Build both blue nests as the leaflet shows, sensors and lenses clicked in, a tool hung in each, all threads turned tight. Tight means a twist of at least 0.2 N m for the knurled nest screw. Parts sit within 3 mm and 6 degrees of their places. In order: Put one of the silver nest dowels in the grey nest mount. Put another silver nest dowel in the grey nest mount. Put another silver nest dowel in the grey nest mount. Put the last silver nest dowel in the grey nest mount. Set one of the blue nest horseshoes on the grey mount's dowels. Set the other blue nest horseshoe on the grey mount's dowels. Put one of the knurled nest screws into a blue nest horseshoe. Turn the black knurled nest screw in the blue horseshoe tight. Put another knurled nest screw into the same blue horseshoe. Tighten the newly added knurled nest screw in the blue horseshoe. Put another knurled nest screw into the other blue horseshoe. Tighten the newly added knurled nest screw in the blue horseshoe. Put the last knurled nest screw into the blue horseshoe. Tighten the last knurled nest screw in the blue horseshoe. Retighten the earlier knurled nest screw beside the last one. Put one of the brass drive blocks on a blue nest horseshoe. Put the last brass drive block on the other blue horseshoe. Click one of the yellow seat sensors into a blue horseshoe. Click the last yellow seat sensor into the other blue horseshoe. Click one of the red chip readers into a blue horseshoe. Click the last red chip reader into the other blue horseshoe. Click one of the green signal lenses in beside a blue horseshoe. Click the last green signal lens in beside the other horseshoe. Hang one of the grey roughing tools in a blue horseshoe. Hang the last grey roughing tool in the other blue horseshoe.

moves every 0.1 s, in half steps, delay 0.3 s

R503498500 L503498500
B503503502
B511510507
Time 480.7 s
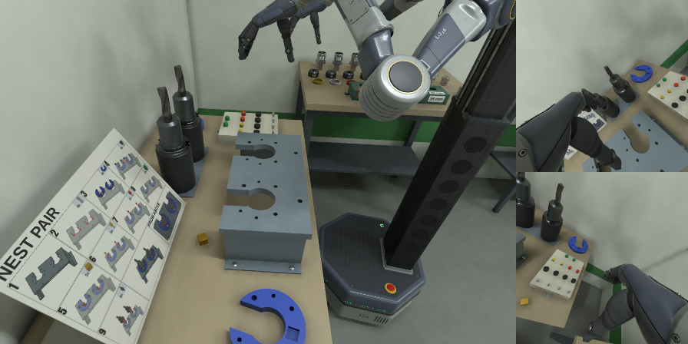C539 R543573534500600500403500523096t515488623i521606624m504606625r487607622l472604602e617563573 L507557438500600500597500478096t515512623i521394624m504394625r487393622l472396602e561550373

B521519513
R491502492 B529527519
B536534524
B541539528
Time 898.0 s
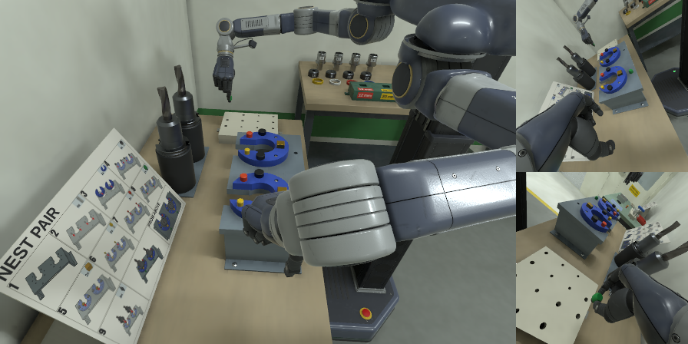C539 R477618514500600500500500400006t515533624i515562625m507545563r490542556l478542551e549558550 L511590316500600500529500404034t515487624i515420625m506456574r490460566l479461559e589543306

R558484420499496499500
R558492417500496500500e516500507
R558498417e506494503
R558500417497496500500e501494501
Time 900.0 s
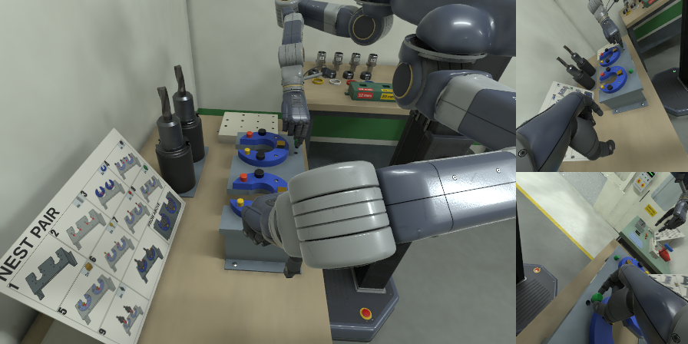C539 R533619434500600501513501401006t515533624i515562625m507545563r490543556l478542551e529551535 L511590316500600500529500404034t515487624i515420625m506456574r490460566l479461559e589543306

hold
hold
hold
hold
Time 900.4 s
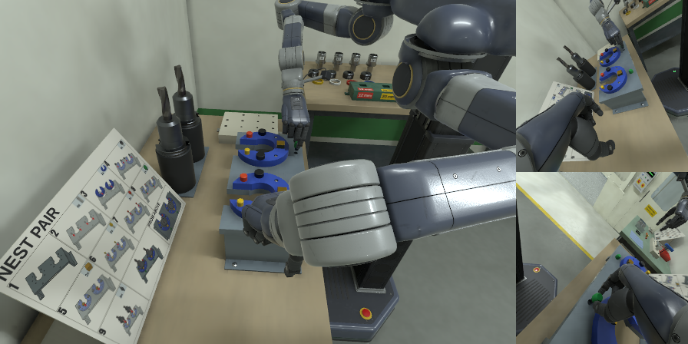C539 R533619434500600500513500401006t515533624i515562625m507545563r490543556l478542551e529551535 L511590316500600500529500404034t515487624i515420625m506456574r490460566l479461559e589543306

R501504504496500499500
R502508507493500499500
R502510507493500499500
R503512506494500497500
R501512504
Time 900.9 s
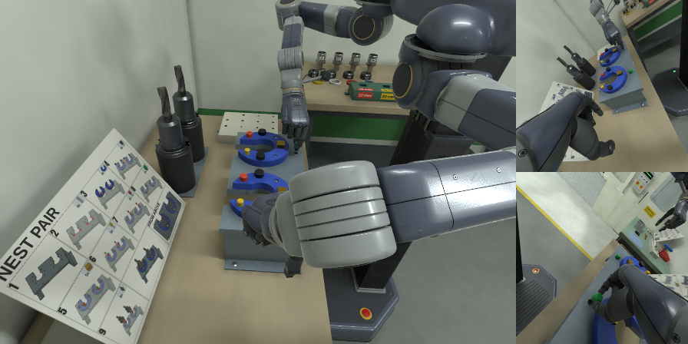C539 R533620434501600498513498401006t515533624i515562625m507545563r490543556l478542551e531553537 L511590316500600500529500404034t515487624i515420625m506456574r490460566l479461559e589543306

R501512501
R501512501
R501512501
R503508503
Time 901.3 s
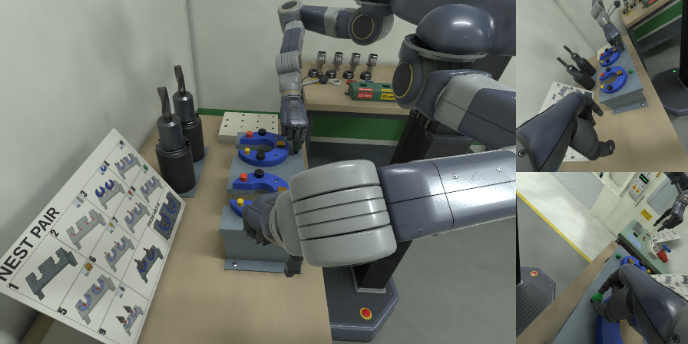C539 R533622435502600495512495401006t515533624i515562625m507545563r490543556l478542551e532556538 L511590316500600500529500404034t515487624i515420625m506456574r490460566l479461559e589543306

hold
hold
hold
R501504501t503524491i505475490m500500501r500500501l501500501
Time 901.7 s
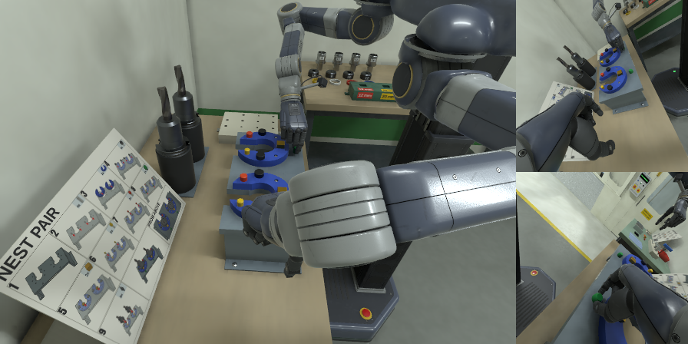C539 R533625435502600495513495401006t515533624i515562625m507545563r490543556l478542551e532558538 L511590316500600500529500404034t515487624i515420625m506456574r490460566l479461559e589543306

R501508501t504535483i507465481
R501512501t505536482i508464480
R503514503m500500499r500501499e497504494
R503518503t505536482i507465481l500500499e496500496
R503520503e497506494
